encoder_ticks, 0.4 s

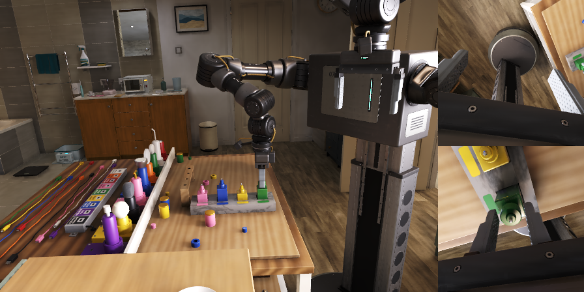R joints 100 19 -119 133 -65 -10 -122, 366 -163 107, 0 -1 -100, -63 -77 0, 35. L joints 153 31 -118 126 -65 46 -164, 380 220 433, 0 0 -100, 23 -97 0, 110. Torso joints 763. Base. Camera 1038 647 580, -50 -81 -30, -84 54 -5
3184,2265,691,3560,1312,1932,665,35,3786,2406,701,3487,1312,2573,177,110,763,0,0,2048

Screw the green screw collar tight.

3183,2266,688,3560,1316,1926,158,16,3784,2406,701,3488,1313,2571,178,110,764,0,0,2048
